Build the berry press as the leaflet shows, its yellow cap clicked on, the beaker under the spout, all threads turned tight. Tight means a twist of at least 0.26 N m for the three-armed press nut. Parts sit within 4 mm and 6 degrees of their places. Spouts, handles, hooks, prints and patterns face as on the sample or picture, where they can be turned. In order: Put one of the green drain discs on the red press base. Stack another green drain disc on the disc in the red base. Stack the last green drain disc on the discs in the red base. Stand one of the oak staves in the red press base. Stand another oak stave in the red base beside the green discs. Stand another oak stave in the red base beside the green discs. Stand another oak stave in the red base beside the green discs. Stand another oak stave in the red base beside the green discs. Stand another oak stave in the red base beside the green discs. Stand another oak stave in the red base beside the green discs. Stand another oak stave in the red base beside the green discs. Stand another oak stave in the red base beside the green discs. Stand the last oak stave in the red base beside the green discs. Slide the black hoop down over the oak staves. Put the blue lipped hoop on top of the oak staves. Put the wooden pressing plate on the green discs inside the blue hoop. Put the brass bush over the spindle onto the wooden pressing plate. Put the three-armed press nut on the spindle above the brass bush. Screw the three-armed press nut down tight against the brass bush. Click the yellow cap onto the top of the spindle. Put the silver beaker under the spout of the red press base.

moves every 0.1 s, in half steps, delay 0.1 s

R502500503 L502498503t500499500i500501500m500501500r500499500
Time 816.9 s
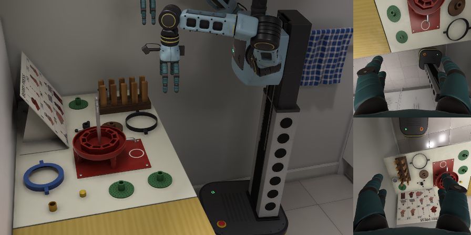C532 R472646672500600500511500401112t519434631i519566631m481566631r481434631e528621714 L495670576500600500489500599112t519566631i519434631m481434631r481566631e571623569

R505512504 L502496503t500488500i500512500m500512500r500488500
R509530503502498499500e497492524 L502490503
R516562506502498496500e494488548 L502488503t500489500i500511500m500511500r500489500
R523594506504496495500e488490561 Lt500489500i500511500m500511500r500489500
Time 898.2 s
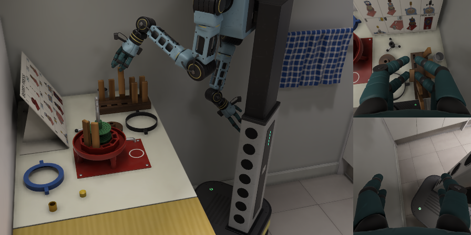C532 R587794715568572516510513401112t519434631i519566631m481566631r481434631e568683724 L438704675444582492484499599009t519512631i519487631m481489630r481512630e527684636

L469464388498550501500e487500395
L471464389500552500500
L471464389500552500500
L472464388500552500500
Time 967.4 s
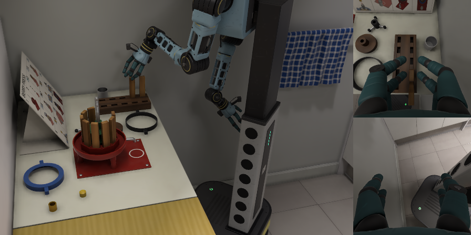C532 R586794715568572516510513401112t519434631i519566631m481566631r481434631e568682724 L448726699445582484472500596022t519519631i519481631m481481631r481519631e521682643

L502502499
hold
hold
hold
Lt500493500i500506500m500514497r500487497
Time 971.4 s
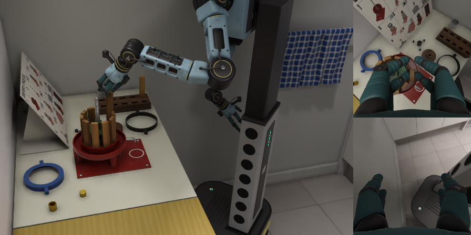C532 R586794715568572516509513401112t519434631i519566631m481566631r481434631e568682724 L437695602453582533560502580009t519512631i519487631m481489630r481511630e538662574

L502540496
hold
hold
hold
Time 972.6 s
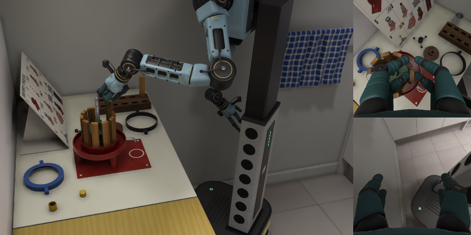C532 R586794715568572516510513401112t519434631i519566631m481566631r481434631e568683725 L437702601453582533561503579009t519512631i519487631m481489630r481511630e539662575

hold
L503508501
L503520501500502500500
L503532501
L501536502
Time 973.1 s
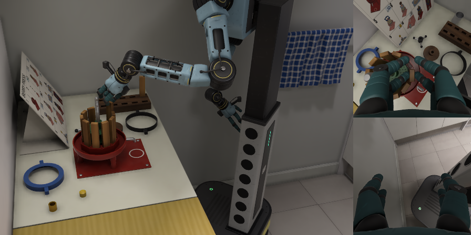C532 R586794715568572516509513401112t519434631i519566631m481566631r481434631e568683725 L437704601453582533561503579009t519512631i519487631m481489630r481511630e539663575

L501536502500502500500
L501532502
L503522501
hold
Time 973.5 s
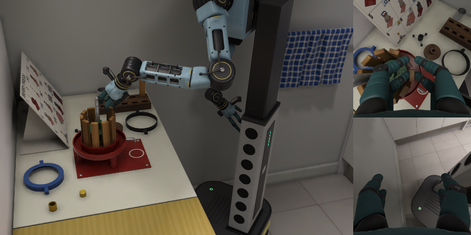C532 R586794715568572516509513401112t519434631i519566631m481566631r481434631e568683725 L437709601454582534562503578009t519512631i519487631m481489630r481511630e539664576

hold
hold
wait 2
Lm500508497r500492497
L501498502m500500501r500500501
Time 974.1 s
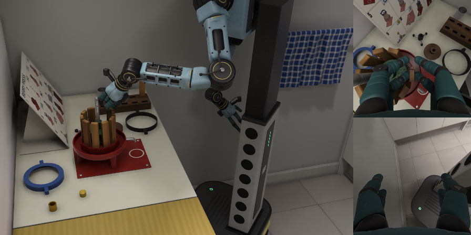C532 R587794715568572516509513401112t519434631i519566631m481566631r481434631e568683725 L437710601453582534562503578009t519512631i519487631m481489630r481511630e539664576

L503482505t500502500i500498500m500498500r500502500
L506460508t500505500i500495500m500496500r500504500
L511424517t500507500i500494500m500494500r500506500
L519402531500498500500m500494500r500506500
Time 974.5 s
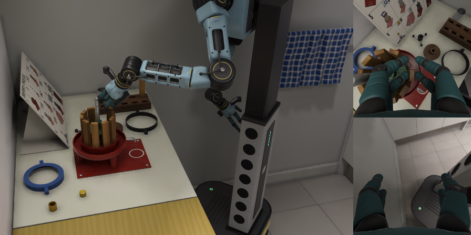C532 R586794715568572516510513401112t519434631i519566631m481566631r481434631e567683725 L437708601454582534562503578012t519514631i519486631m481486631r481514631e539664576

L524418564500488500500m500497500r500503500
L528452597502478499500m500499500
L527486625502468499500
L529502638503464501500e496536537
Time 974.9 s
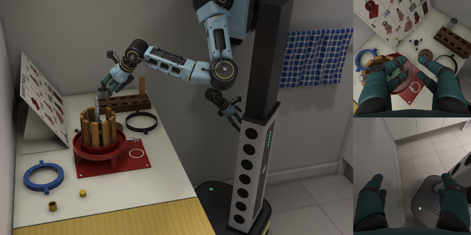C532 R587794715568572516509513401112t519434631i519566631m481566631r481434631e568683725 L441696611452582530556503582022t519519631i519481631m481481631r481518631e540663576

Re501500497 L528512643503462501500e488546549
L529516645503462501500e481554561
L529520645503462501500e476560579
L529522642503462501500e474562593
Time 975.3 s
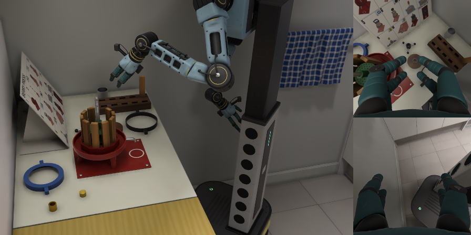C532 R586794715568572516509513401112t519434631i519566631m481566631r481434631e568683725 L445698630447582522541502591022t519519631i519481631m481481631r481518631e539670583

L529522642503462501500e476562606
L529522642503462501500e476556618
L529524645501462502500e477548627
L530524647501462502500e482538633
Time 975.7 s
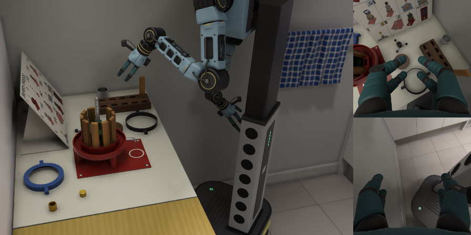C532 R586794715568572516509513401112t519434631i519566631m481566631r481434631e568683724 L449702651444582511521501598022t519519631i519481631m481481631r481518631e536680598

L530526644501462502500e486528636
L531532641503464501500e489516633
L530540639503464501500e491506629
L529548635503466501500e492496624
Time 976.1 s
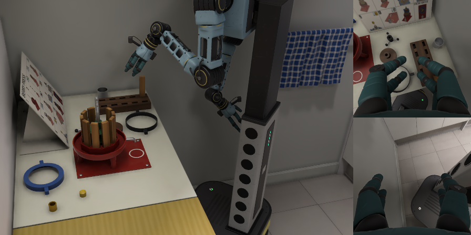C532 R586794715568572516509513401112t519434631i519566631m481566631r481434631e568682724 L454708676443582498497501600022t519519631i519481631m481481631r481518631e533685619

L529552628503468501500e480492608
L527552617503470501500e458488587
L521542592500476500500e447488560
L515532565500482500500e448490538
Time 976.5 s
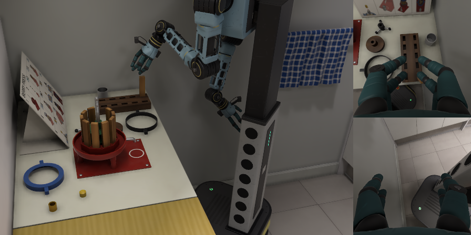C532 R586794715568572516509513401112t519434631i519566631m481566631r481434631e568683724 L458716696444582488479500598022t519519631i519481631m481481631r481518631e531684638

Le465494519
L506510513
hold
hold
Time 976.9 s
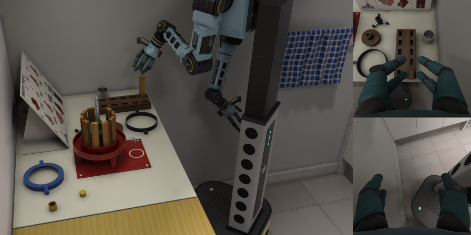C532 R586794715568572516509513401112t519434631i519566631m481566631r481434631e568683725 L460719702445582484473500596022t519519631i519481631m481481631r481518631e524683643

hold
hold
hold
hold
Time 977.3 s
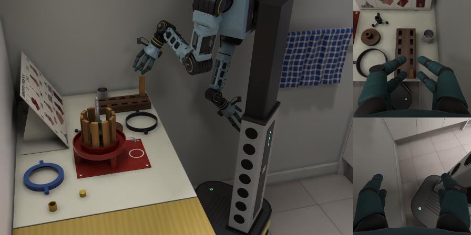C532 R587794715568572516509513401112t519434631i519566631m481566631r481434631e568683725 L460719702445582484473500596022t519519631i519481631m481481631r481518631e524683643

L501500497
L499500496
hold
hold
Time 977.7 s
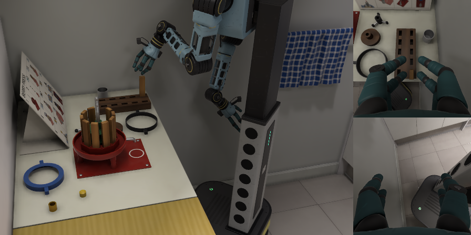C532 R587794715568572516509513401112t519434631i519566631m481566631r481434631e568683725 L460719702445582485473500596022t519519631i519481631m481481631r481518631e524683643

hold
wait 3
L504508499
L504518499
L504530499
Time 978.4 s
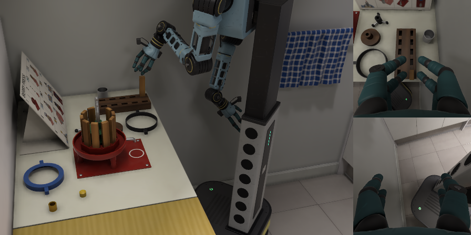C532 R586794715568572516509513401112t519434631i519566631m481566631r481434631e568683725 L460720702445582485473500596022t519519631i519481631m481481631r481518631e524683642

L504536499
L504534499
L503528498
hold
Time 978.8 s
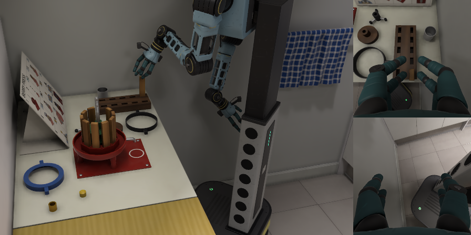C532 R586794715568572516509513401112t519434631i519566631m481566631r481434631e568683725 L460725702445582484473500596022t519519631i519481631m481481631r481518631e524683642

L502508499
hold
hold
hold
Lt500493500i500507500m500513497r500486497
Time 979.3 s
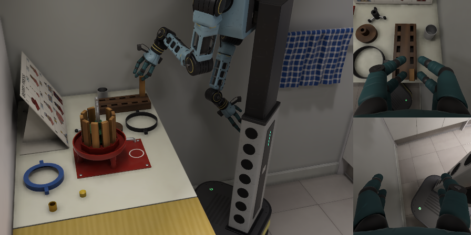C532 R587794715568572516509513401112t519434631i519566631m481566631r481434631e568683725 L460727702445582485473500596022t519519631i519481631m481481631r481518631e525683642

Lm500515496r500485496
Lm500514496r500485496
Lm500515495r500485494
Lm500515494r500484493
